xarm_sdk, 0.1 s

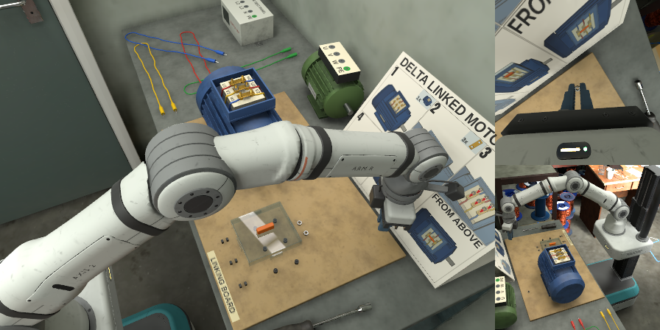R 753 -66 75, 1 0 -100, -52 -86 -1, 9. Base. Camera 374 -309 754, 21 59 -78, 92 -39 -5
arm.set_servo_cartesian([752.8, -66.4, 75.4, -179.5, -0.7, -31.2])
arm.set_gripper_position(70)
base.move(0.0, 0.0, 0.0)

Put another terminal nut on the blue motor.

arm.set_servo_cartesian([736.3, -33.8, 99.1, -179.9, -0.1, -10.2])
arm.set_gripper_position(1)
base.move(-0.1, 0.0, 0.0)
